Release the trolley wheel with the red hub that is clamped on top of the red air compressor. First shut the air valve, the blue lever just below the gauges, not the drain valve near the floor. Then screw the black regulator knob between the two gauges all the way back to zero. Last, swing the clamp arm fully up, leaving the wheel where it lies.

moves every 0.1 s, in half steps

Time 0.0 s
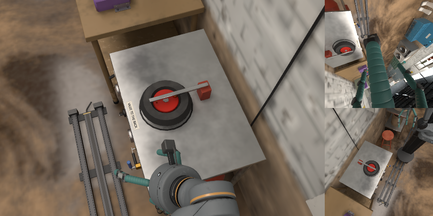C564 R489694296451579537444503417128e481653234

hold
R500504500
R500512500e500512500
R500524500e500526500
R500534500e500538500
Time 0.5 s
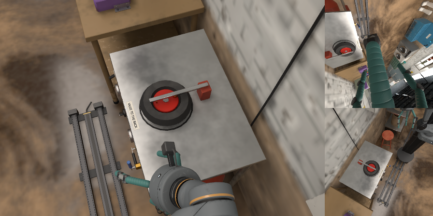C564 R489698296451579537444503417128e481656234

R500544500e500542500
R500552500e498542500
R500550500e496540500
R500544500e498540500
R500540500e500540500
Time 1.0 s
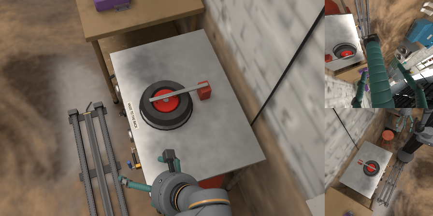C564 R489711296451579537444503417128e480667234

R500538500e500540500
R500538500e500540500
R500538500e500540500
R500540500e500540500
R500540500e500540500
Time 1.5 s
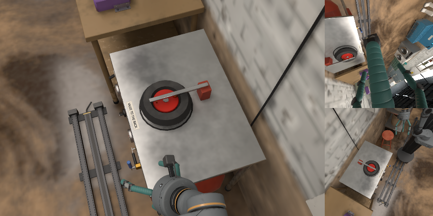C564 R489722296451579537444503417128e480678234

R500540500e500540500
R500538500e500540500
R500538500e500540500
R500540500e500540500
R500540500e500540500
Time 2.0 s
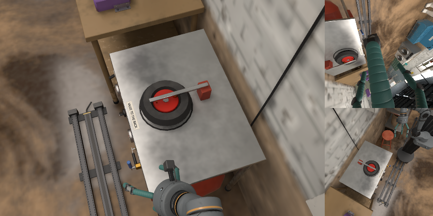C564 R489733296451579537444503417128e480689234

R500538500e500540500
R500530500e504540500
R500520500e504532500
R500508500e502516500
hold
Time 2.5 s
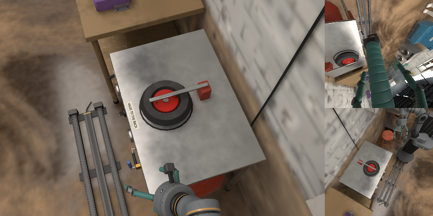C564 R489739296451579537444503417128e481698234

hold
hold
R500504502500500498460
R493516507499496494460
R484532514498490486460
R475548523498484478460
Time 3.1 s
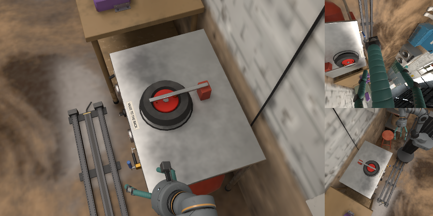C564 R487742297454582534447506415114e478697235

R471560527499482474460
R469566529497480470460
R468566531498480468460
R468566533497480470460
R468566531497480470460
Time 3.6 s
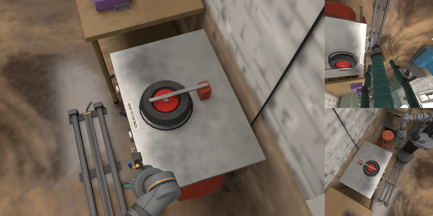C564 R479760306471593525467515407069e465696240

R470566531498478468460
R468564531498478468460
R468564531497480470460
R470566531497480470467
R470566533497480470500
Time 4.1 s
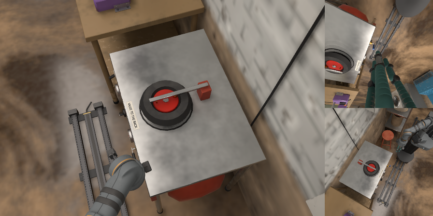C564 R470778314495598518491517402024e454696246

R468566533499480470500
R468564533499480470500
R468564531497478470500
R468564533497478470500
R468564533499480470500
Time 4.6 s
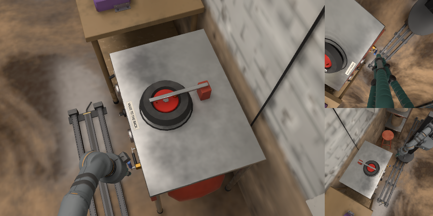C564 R462797323520597516515513402008e442698259

R468564533499480470500
R468564533497478470500
R468564533497478470500
R468566533497480470500
R468564533500480468500
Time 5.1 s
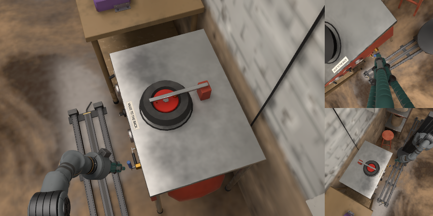C564 R453814332543588519536503407008e426706278

R470564533500478468500
R470564535499478470500
R470562535499480470500
R470562535499480470500
R470562537500478468500
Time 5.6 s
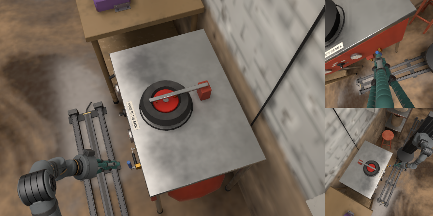C564 R444832341561574527553487416008e407725294

R472560535499480470500
R472556533499480472500
R481544526500484478500
R486530519500488484500
R495514510
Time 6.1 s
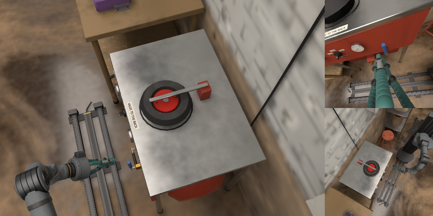C564 R438845349572559536561472425008e394747301

hold
hold
hold
R519514510
R538528520
